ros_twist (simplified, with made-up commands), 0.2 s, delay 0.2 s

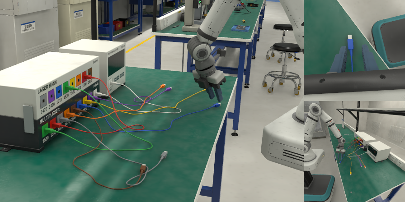R 434 12 47, -8 -49 -87, -99 15 0, 28. Base. Camera -304 1319 521, 59 -74 -32, -78 -63 3

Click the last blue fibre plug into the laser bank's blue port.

twist: {linear: {x: 0.019, y: -0.040, z: -0.045}, angular: {x: 0.00, y: 0.00, z: 0.00}}
gripper: {position: 0.028}
cmd_vel: {linear: {x: 0.000, y: 0.000}, angular: {z: 0.00}}
